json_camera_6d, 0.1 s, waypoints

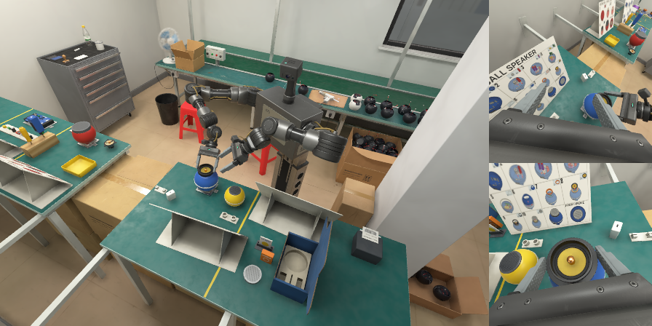R -217 31 1373, -21 97 -12, -97 -20 13, 91. L -99 -1 1103, -80 50 34, -12 -68 72, 88. Base. Camera 1140, 5 -73 -68
{"right": {"position": [-0.217, 0.031, 1.373], "rotation": [-0.102, -0.141, -0.985, -0.972, -0.198, 0.129], "gripper": 0.091}, "left": {"position": [-0.099, -0.001, 1.103], "rotation": [-0.591, -0.531, -0.608, -0.124, -0.684, 0.718], "gripper": 0.088}, "base": [0.000, 0.000, 0.000]}

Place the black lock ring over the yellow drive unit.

{"right": {"position": [-0.217, 0.031, 1.373], "rotation": [-0.110, -0.132, -0.985, -0.970, -0.200, 0.136], "gripper": 0.104}, "left": {"position": [-0.101, -0.001, 1.102], "rotation": [-0.597, -0.527, -0.605, -0.119, -0.687, 0.716], "gripper": 0.088}, "base": [0.000, 0.000, 0.000]}
